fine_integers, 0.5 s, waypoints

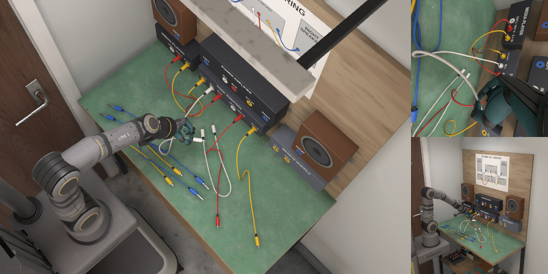R 463 -44 142, 19 -67 -72, 83 49 -24, 0, tips 13 30 91, 16 45 93, 5 38 52. Base. Camera 86 -510 1593, 26 28 -92, 73 -68 0
46309,-4381,14166,11399,22431,-7510,0,1284,2997,9060,1601,4454,9256,541,3767,5243,0,0,0

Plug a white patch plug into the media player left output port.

47175,8600,14718,7941,23315,-8398,33,1717,4830,7895,1964,2684,7829,541,3770,5235,0,21,1
